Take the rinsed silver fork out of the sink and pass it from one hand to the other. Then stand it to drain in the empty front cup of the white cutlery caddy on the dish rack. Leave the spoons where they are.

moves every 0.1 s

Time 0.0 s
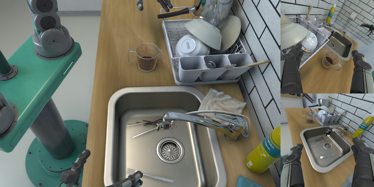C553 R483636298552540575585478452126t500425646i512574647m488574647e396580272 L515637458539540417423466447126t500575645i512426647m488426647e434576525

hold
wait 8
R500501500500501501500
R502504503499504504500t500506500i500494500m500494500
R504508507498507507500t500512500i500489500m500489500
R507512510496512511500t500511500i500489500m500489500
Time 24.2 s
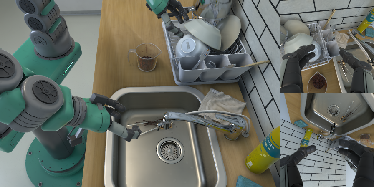C553 R493630325566570528442522579054t500464634i512536636m488535635e410549345 L535627415570570484478500402064t500541646i512460647m488460647e429551425

done
